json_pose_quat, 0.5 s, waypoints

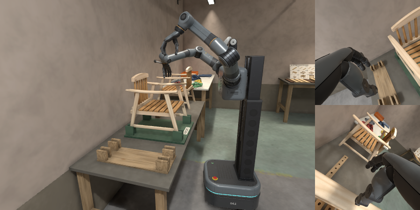R 619 -283 466, 0 0 -100, -17 -99 0, 80, tips 17 -2 124, 28 95 125, 6 95 124, -17 95 121. L 496 321 693, -1 0 -100, -100 -2 1, 55, tips 17 -11 124, 27 -82 125, 6 -82 125, -16 -82 121. Base. Camera 346 1583 703, 19 -94 -27, -98 -18 -4
{"right": {"position": [0.619, -0.283, 0.466], "rotation": [0.002, -0.996, 0.085, -0.002], "gripper": 0.080, "thumb": [0.017, -0.002, 0.124], "index": [0.028, 0.095, 0.125], "middle": [0.006, 0.095, 0.124], "ring": [-0.017, 0.095, 0.121]}, "left": {"position": [0.496, 0.321, 0.693], "rotation": [0.005, 0.713, -0.701, -0.002], "gripper": 0.055, "thumb": [0.017, -0.011, 0.124], "index": [0.027, -0.082, 0.125], "middle": [0.006, -0.082, 0.125], "ring": [-0.016, -0.082, 0.121]}, "base": [0.000, 0.000, 0.000]}

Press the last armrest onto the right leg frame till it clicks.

{"right": {"position": [0.613, -0.329, 0.497], "rotation": [0.000, -0.996, 0.085, -0.001], "ring": [-0.017, 0.096, 0.121]}, "left": {"rotation": [0.005, 0.714, -0.700, -0.002], "middle": [0.006, -0.083, 0.125]}}
